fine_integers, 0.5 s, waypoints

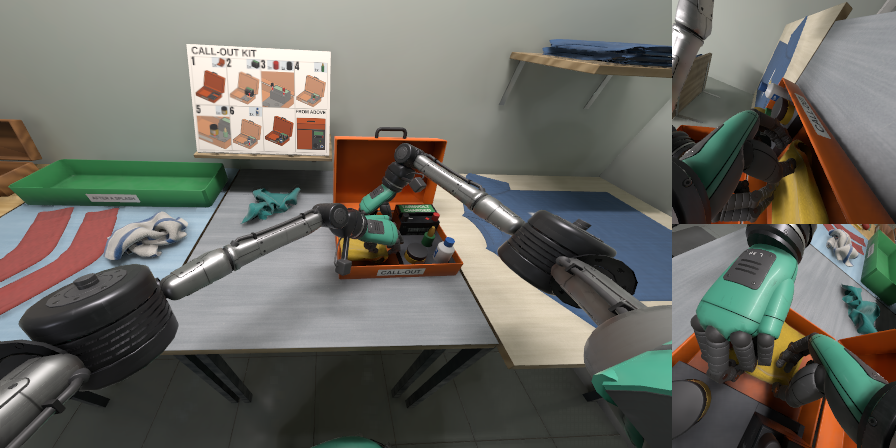R 582 -285 836, -17 -19 -97, 17 96 -22, 22, tips 15 28 124, 24 65 125, 6 65 125, -10 40 66, -22 40 59. L 513 -274 836, 30 -32 -90, 29 93 -23, 23, tips 15 -28 124, 23 -65 125, 6 -65 125, -10 -40 66, -21 -39 59. Base. Head -16 33. Camera 165 -25 1278, 71 -23 -66, -27 -96 4
58203,-28526,83570,-2853,-29543,3082,2237,1509,2799,12435,2400,6528,12525,612,6543,12492,-1013,4046,6596,-2194,3986,5855,51314,-27425,83588,3539,27403,-4055,2263,1510,-2769,12414,2347,-6532,12529,616,-6532,12499,-1004,-4025,6568,-2108,-3942,5929,0,0,0,-2797,5699

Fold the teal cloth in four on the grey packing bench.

58202,-28288,92137,-3092,-29877,-377,2219,1518,2777,12396,2402,6521,12527,614,6539,12491,-1013,4039,6581,-2135,3937,5910,51348,-27109,92080,2894,27526,-764,2284,1510,-2868,12415,2350,-6547,12481,626,-6597,12472,-1008,-4018,6625,-2078,-3944,5947,-6,10,3,-2787,5698
